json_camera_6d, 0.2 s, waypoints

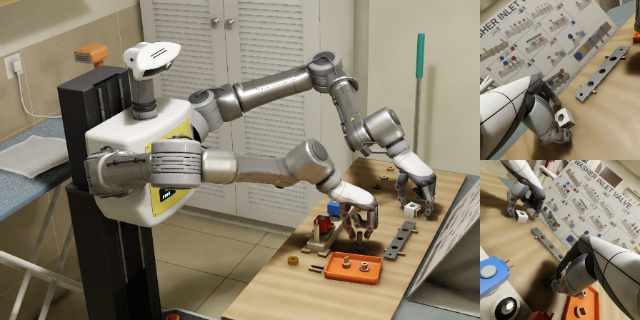R 287 174 1725, 10 91 41, 98 -2 -22, 8, tips 16 33 135, 17 67 136, 7 47 80, -11 44 71. L 453 125 1866, 9 92 39, -70 -22 68, 35, tips 13 -16 135, 17 -86 136, 7 -47 81, -11 -43 71. Base. Camera 954, -6 -91 -42
{"right": {"position": [0.287, 0.174, 1.725], "rotation": [0.190, -0.421, 0.887, 0.976, -0.015, -0.217], "gripper": 0.008, "thumb": [0.016, 0.033, 0.135], "index": [0.017, 0.067, 0.136], "middle": [0.007, 0.047, 0.080], "ring": [-0.011, 0.044, 0.071]}, "left": {"position": [0.453, 0.125, 1.866], "rotation": [-0.709, 0.331, -0.622, -0.700, -0.224, 0.678], "gripper": 0.035, "thumb": [0.013, -0.016, 0.135], "index": [0.017, -0.086, 0.136], "middle": [0.007, -0.047, 0.081], "ring": [-0.011, -0.043, 0.071]}, "base": [0.000, 0.000, 0.000]}

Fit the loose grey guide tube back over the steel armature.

{"right": {"position": [0.287, 0.174, 1.726], "rotation": [0.190, -0.421, 0.887, 0.976, -0.015, -0.217], "gripper": 0.000, "thumb": [0.017, 0.039, 0.135], "index": [0.018, 0.059, 0.136], "middle": [0.007, 0.047, 0.080], "ring": [-0.011, 0.044, 0.071]}, "left": {"position": [0.453, 0.125, 1.866], "rotation": [-0.709, 0.331, -0.622, -0.700, -0.224, 0.678], "gripper": 0.035, "thumb": [0.013, -0.016, 0.135], "index": [0.017, -0.086, 0.136], "middle": [0.007, -0.047, 0.080], "ring": [-0.011, -0.043, 0.071]}, "base": [0.000, 0.000, 0.000]}
